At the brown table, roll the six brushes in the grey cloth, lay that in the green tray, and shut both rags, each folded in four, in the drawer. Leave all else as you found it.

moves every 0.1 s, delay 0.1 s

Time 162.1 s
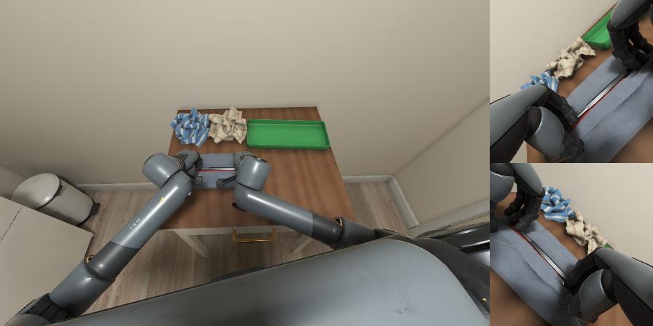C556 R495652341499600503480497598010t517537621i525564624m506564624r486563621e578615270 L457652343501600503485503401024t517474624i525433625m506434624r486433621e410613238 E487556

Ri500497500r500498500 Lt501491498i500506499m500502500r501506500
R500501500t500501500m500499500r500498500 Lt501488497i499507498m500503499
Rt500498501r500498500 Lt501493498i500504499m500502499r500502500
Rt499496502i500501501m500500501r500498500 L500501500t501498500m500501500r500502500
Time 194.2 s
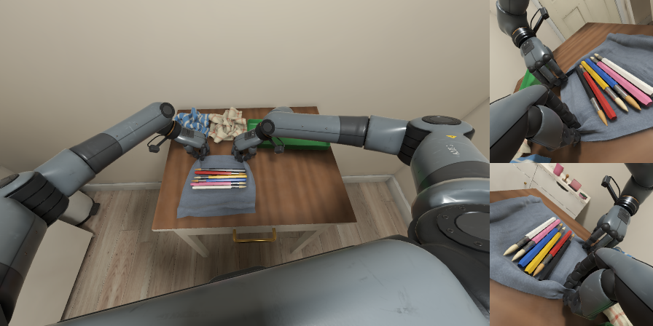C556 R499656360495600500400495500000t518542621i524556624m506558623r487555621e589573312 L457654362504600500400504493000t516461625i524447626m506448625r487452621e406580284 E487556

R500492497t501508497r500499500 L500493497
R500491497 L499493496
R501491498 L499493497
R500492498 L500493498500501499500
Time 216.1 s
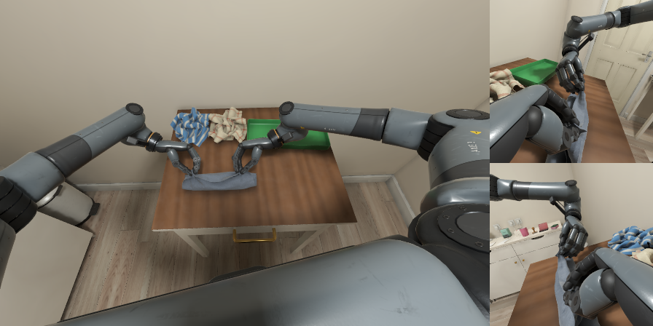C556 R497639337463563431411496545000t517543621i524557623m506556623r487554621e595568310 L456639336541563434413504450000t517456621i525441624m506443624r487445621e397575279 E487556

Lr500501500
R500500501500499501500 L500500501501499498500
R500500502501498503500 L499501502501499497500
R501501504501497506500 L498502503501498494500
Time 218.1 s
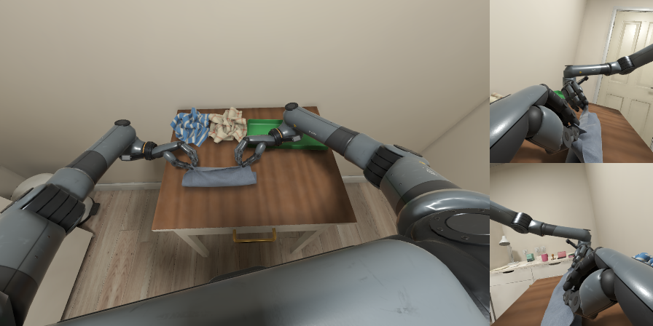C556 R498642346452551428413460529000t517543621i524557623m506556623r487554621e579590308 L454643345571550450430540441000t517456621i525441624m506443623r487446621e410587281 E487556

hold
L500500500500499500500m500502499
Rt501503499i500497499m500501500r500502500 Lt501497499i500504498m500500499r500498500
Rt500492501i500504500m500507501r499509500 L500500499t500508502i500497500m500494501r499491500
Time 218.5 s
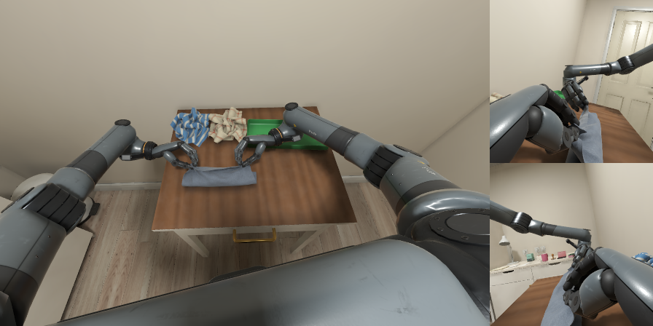C556 R498642346452551428413460529000t517543621i524557623m506556623r487554621e579590308 L454643345571550451431540440000t517456621i525441624m506443623r487446621e410587281 E487556

Rt500483502i501511501m500512501r499511500 Lt499518502i501491500m500489501r499490500
Rt500482502i501512501m500511501r499509500 Lt499519502i501490501m500489501r499491500
Rt500489502i501508501r499508500 Lr499492500
hold
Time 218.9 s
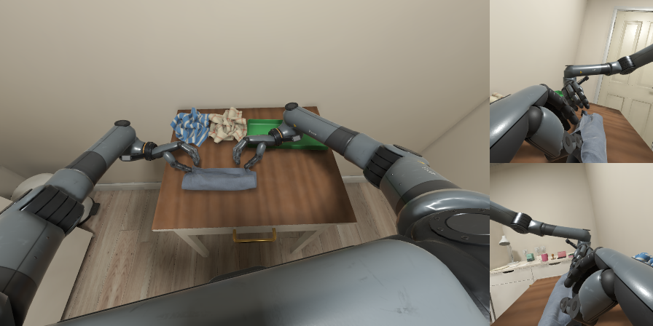C556 R498642346452551428413460529021t517529623i525567624m506567624r486565621e579590308 L454643345571550451431540440020t517470623i525434624m506434624r486436621e409587281 E487556

Rr500503500
hold
hold
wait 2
R501499502501502499500t500499500m500501500r500501500 L499499502501499502500i500499500m500499500r500499500
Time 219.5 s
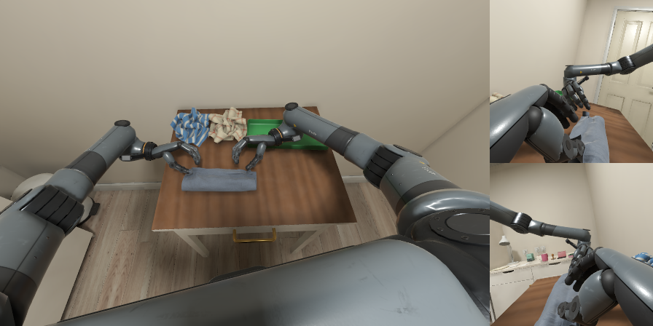C556 R498642346452551428413460529028t517524624i526569625m506569624r485569621e579590308 L454643345571550451431540440028t516476623i526431625m506431624r485431621e409587281 E487556

R501498504502504496500 L499498503501498504500
R503498507503506493500 L498497504501496507500
R504497509504508491500t500498500i500502500m500502500r500502500 L498496506502494509500
R504496509505509489500t500492500i501508500m500507500r499507500 L497495506502493510500
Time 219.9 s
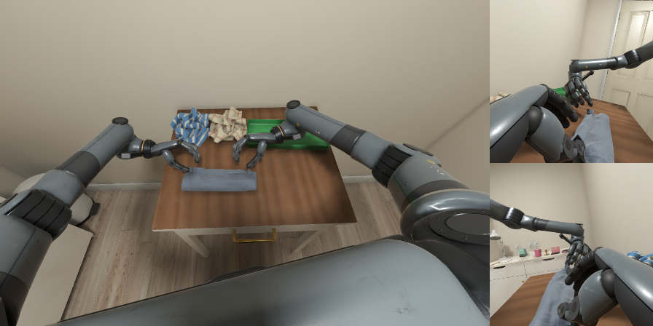C556 R499642349451557433413465534030t517524624i526569625m506570624r485570621e583588307 L454643347569556455430535437029t516476623i526430625m506430624r485430621e405586278 E487556

R504495507505510489500t500487500i501513500m500512500r499512500 L496495505502493510500
R505494504505511489500t500484500i502516500m500516500r499514500 L495495505502493511500
R505494500505511490500t500484500i501515500m500515500r499515500 L495495503502492511500
R505494498505512490500m500510500e523475494 L494494501503493511500e479483487
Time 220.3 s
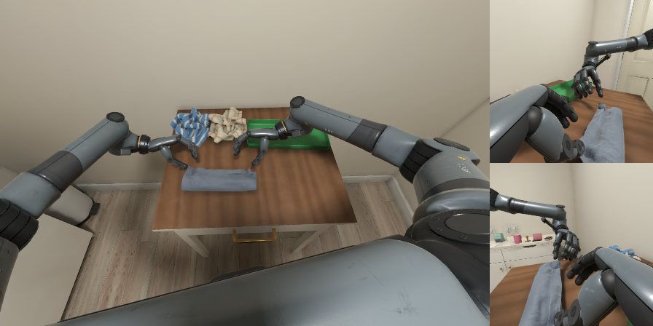C556 R501640352453569446414477546060t517509624i527585625m506585625r484585621e593581305 L452641349564568464432526431029t516476623i526430625m506430624r485430621e395582272 E487556

R505495497505512490500e521471496 L493494499503493511500e480481488
R504494498505511490500 L492494499503493510500e482481487
R504494498505511490500 L492494499503493511500
R504494499505512490500 L492494499503493511500
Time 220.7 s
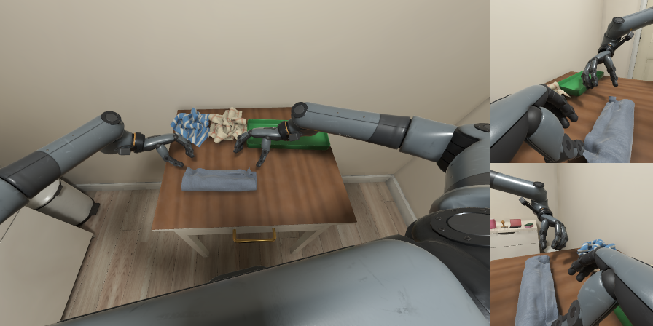C556 R503639351455578457419485557075t517501624i528592625m506592625r483592621e602569303 L449640349556578472436520426029t516476623i526430625m506430624r485430621e387575266 E487556

R505495499505512490500 L492494498503493510500
R504495499504510491500 L493495498502494509500
R503495499503508493500 L495496498502495508500
R502496498503508494500 L495496499502495508500
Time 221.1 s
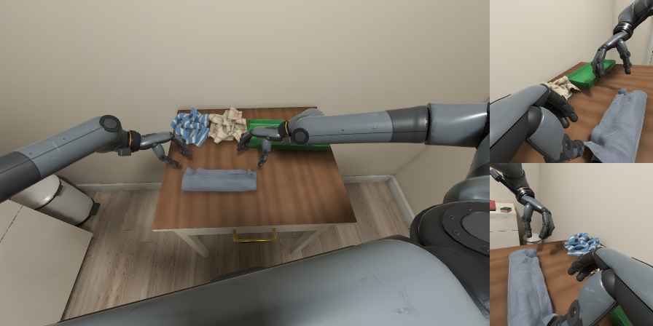C556 R505637351462588471429492570075t517501624i528592625m506592625r483592621e605554304 L445638349545587481442512419029t516476623i526430625m506430624r485430621e381566262 E487556

R502497497504509492500 L494496499502495509500
R504497496505511491500 L493495499502494510500
R505497496505513491500 L492495498503493511500
R505498496505513491500 L492496497503493511500e496477497
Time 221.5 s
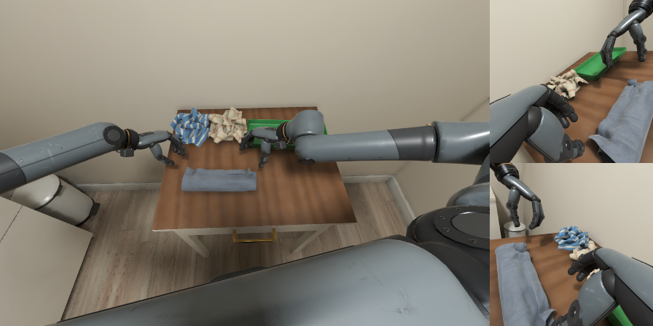C556 R507635349469593481439496579075t517501624i528592625m506592625r483592621e609558299 L441636348534593488448507415029t516476623i526430625m506430624r485430621e378558260 E487556

R504500494504513491500 L491497497503494510500e497482497
R503502493504513491500 L490499497503495509500
R504502493504513491500 L490501495504496509500
R504502492504512491500 L489502494505496509500
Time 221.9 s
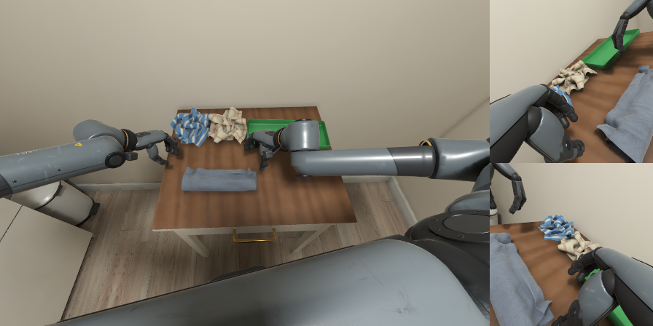C556 R509635347480598492456498590075t517501624i528592625m506592625r483592621e610565295 L437635347520598494455504411029t516476623i526430625m506430624r485430621e377550258 E487556

R503502491504512491500 L489503494505496509500
R503502492504512491500 L489503495504496509500
R503502493504510492500 L491503496503497507500
R503502495503508493500 L492502496503498506500
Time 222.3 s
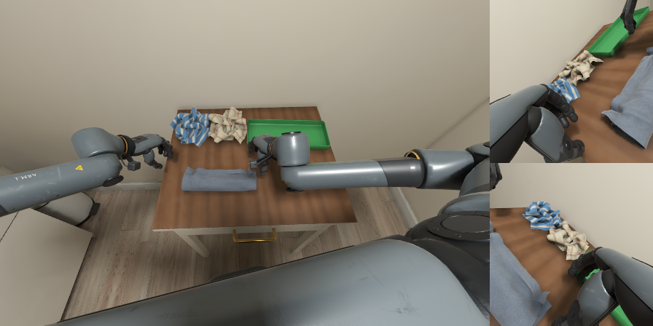C556 R511636345491600500471497596075t517501624i528592625m506592625r483592621e608571295 L432636345509600501459504409029t516476623i526430625m506430624r485430621e375553252 E487556

R501501497501506496500 L494501497502499504500
R500500498501504498500 L497501498501499502500
hold
R501501499500500499500 L500500500
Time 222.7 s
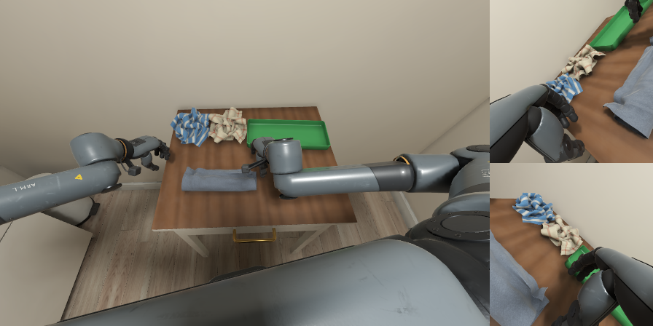C556 R512637343498600504480496598075t517501624i528592625m506592625r483592621e605575296 L429637344502600504461505408029t516476623i526430625m506430624r485430621e374555249 E487556

hold
hold
L504500502498499501500t500503500i500498500m500498500r500498500
L509500503495498502500
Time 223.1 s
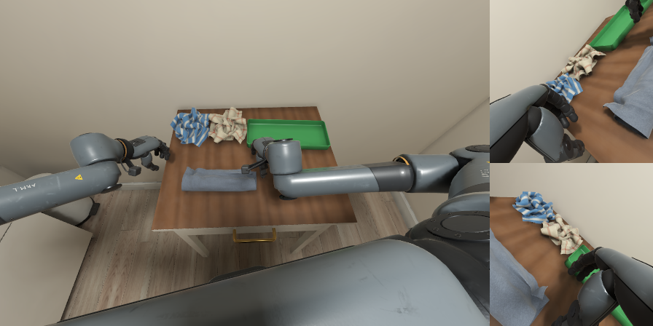C556 R512637343499600504480496598075t517501624i528592625m506592625r483592621e605575296 L429637344502600504461504408029t516476623i526430625m506430624r485430621e374555249 E487556

L516500504492498503500
L522500505489497504500
R500500500 L525500506488496504500
L526500507487496504500e517500535
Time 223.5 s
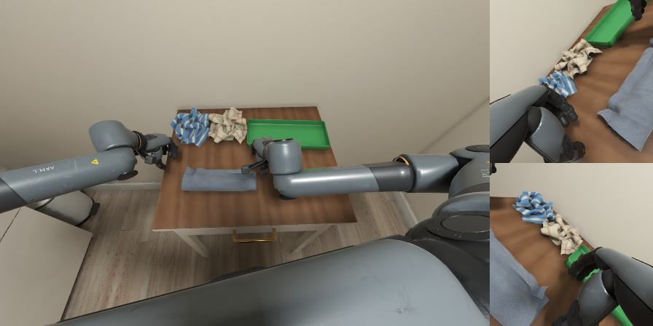C556 R512637343499600504480496598075t517501624i528592625m506592625r483592621e605575296 L436637345498600493465492407034t516479623i526428625m506428624r485428621e377555258 E487556

L526500507486495505500e521499538
L525500506487495505500e522499535
L526500506487496504500e525502534
L526500507487496504500
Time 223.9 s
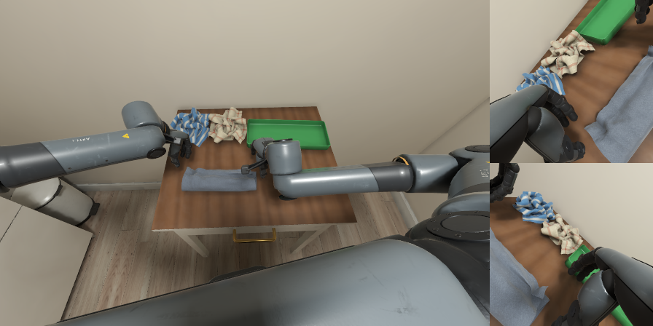C556 R512637343499600504480496598075t517501624i528592625m506592625r483592621e605575296 L448637347492595470473469409034t516479623i526428625m506428624r485428621e385556273 E487556

L525503506487495504500
L524505506487495504500
L523508506487494503500
L522510506488494502500
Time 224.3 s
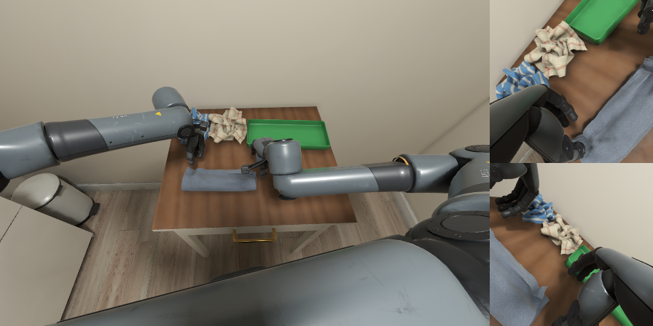C556 R512637343499600504480496598075t517501624i528592625m506592625r483592621e605575296 L458639350489586451482449416034t516479623i526428625m506428624r485428621e398558286 E487556

L518510505490494502500
L514508503493495501500
L510506502495497501500
L506504501497498501500
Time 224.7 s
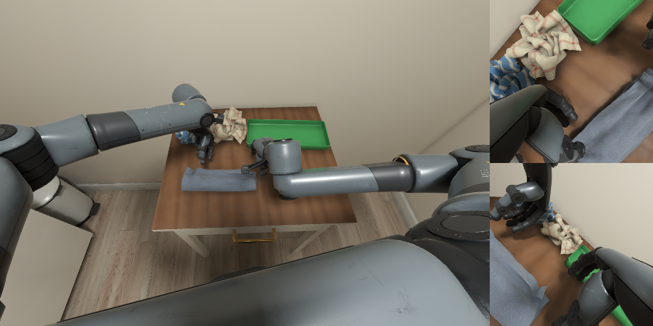C556 R512637343499600504480496598075t517501624i528592625m506592625r483592621e605575296 L466642351492578438490437423034t516479623i526428625m506428624r485428621e410561294 E487556

hold
hold
L500500500
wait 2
L500501500
L500503499499499500500
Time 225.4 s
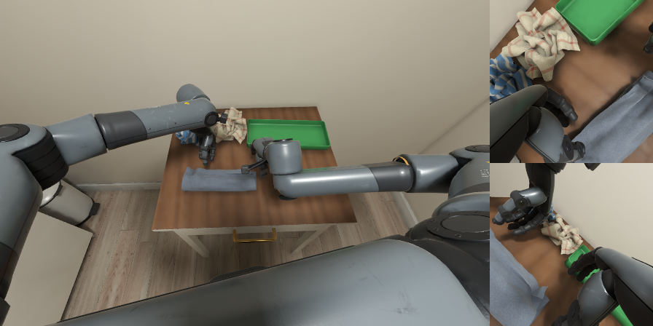C556 R512637343499600504480496598075t517501624i528592625m506592625r483592621e605575296 L467643351492577437492436423034t516479623i526428625m506428624r485428621e413562295 E487556

L500504498
L500505498
L500505498
L499505497499499500500
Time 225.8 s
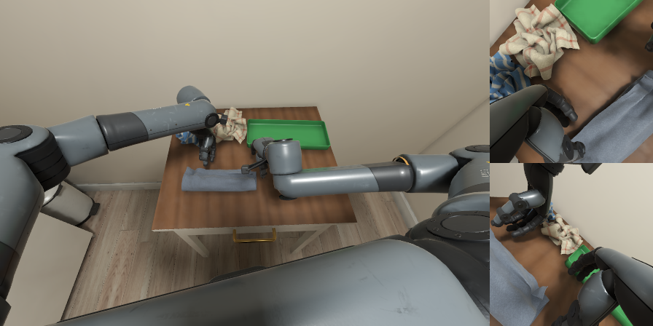C556 R512637343499600504480496598075t517501624i528592625m506592625r483592621e605575296 L467645351493576436493435424034t516479623i526428625m506428624r485428621e414563295 E487556

L499505497
L500506498499499500500
L500505498
L500505498
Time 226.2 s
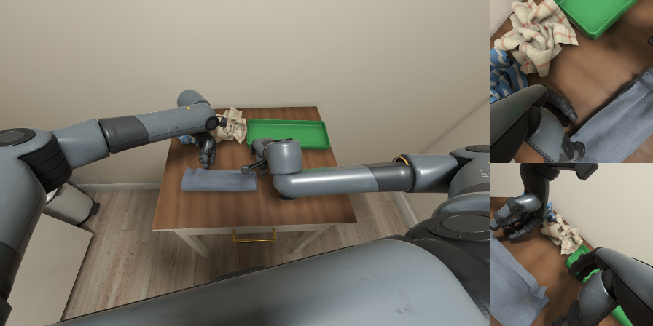C556 R512637343499600504480496598075t517501624i528592625m506592625r483592621e605575296 L467647350494576435494434425034t516479623i526428625m506428624r485428621e414565295 E487556

L500505498499499500500
L500504497
L500504497
L499504496
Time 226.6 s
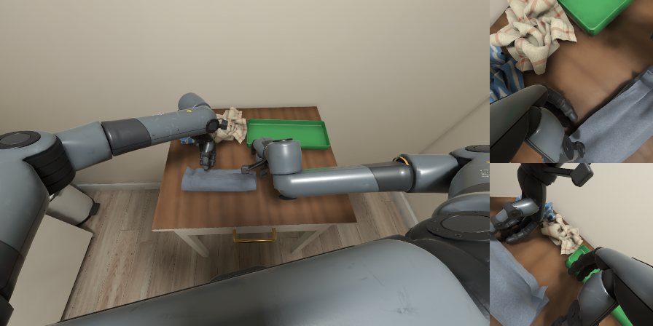C556 R512637343499600504480496598075t517501624i528592625m506592625r483592621e605575296 L467649349494575434494434426034t516479623i526428625m506428624r485428621e414566295 E487556

L500503495
L500501495e497496500
L500500494
L500500494
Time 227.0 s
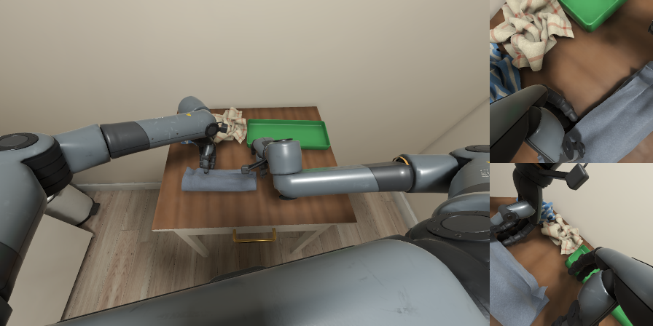C556 R512637343499600504480496598075t517501624i528592625m506592625r483592621e605575296 L467650347494575434494434425034t516479623i526428625m506428624r485428621e413566294 E487556

L500501494
L500500495
L500500495
L500500495
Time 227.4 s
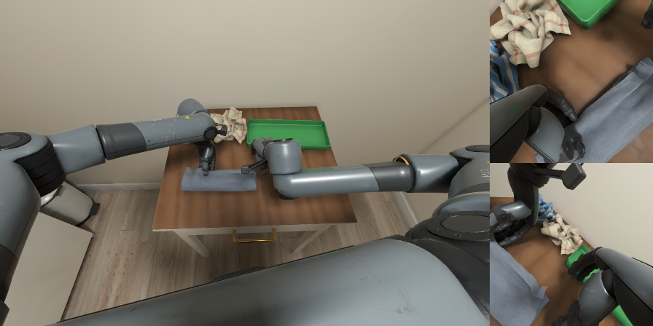C556 R512637343499600504480496598075t517501624i528592625m506592625r483592621e605575296 L467651345494575434494434425034t516479623i526428625m506428624r485428621e411565294 E487556

L501500496
L500500498
hold
hold
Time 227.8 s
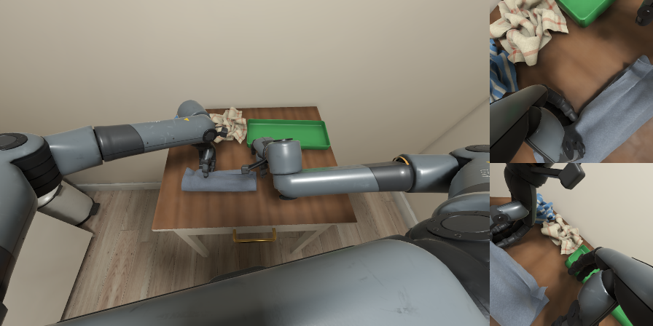C556 R512637343499600504480496598075t517501624i528592625m506592625r483592621e605575296 L467651343494575434494434425034t516479623i526428625m506428624r485428621e410565293 E487556

hold
Lt501495500i500504500m500504500r500504500
L501500499502499500500t501496500m500501500r501506500
L500500499504499500500t500499500i500502500m500501500r500501500
L499500499506500500500t500499500i500502500m500501500r500503500
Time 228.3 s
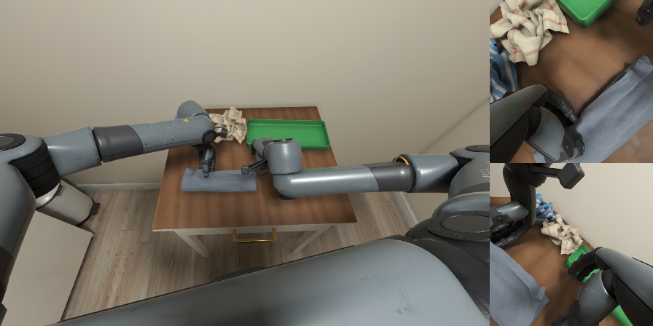C556 R512637343499600504480496598075t517501624i528592625m506592625r483592621e605575296 L467651343495576435495435424028t517475623i525431625m506430624r486432621e410565293 E487556

L500501499507501499500t500493499i500505499m500503500r500505500
L500501498508500499500t500499500i500502500m500500501r500502500
L500501498508500500500i500499500m500501500r500498500
L500501498508500500500t500502501
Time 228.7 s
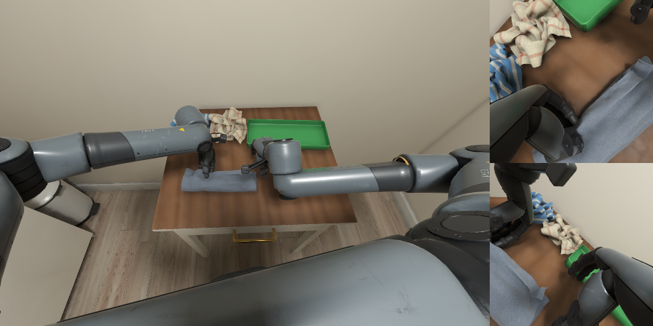C556 R512637343499600504480496598075t517501624i528592625m506592625r483592621e605575296 L467651342495583444494444418023t517473623i525434625m506431625r486435621e406565290 E487556

L500501498508500499500
L499500499506500499500
L500500499504500499500
L500500499503500500500
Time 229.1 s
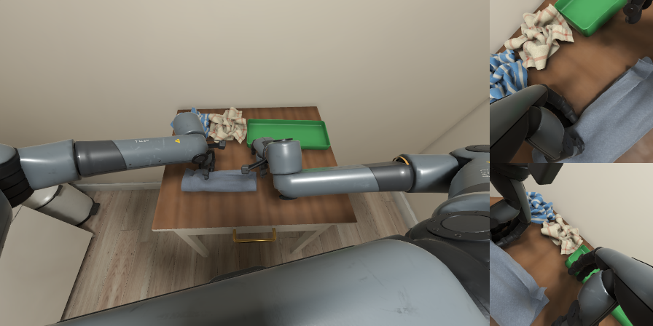C556 R512637343499600504480496598075t517501624i528592625m506592625r483592621e605575296 L467652342496588452493452413025t517474624i525433625m506432624r486432621e402565288 E487556

L500501499502500500500
hold
L500500500t500500499
hold
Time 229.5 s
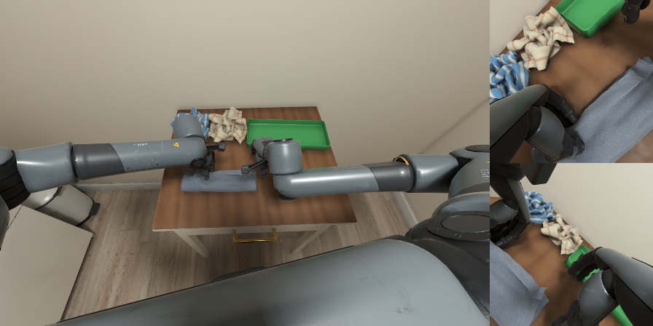C556 R512637343499600504480496598075t517501624i528592625m506592625r483592621e605575296 L467652342496589455493455411025t517474624i525433625m506432624r486432621e401565287 E487556

hold
hold
L500501500503500500500t500499500i500501500m500502500r500501500
L500501499506500500500t500497500i500502500m500501500r501506500
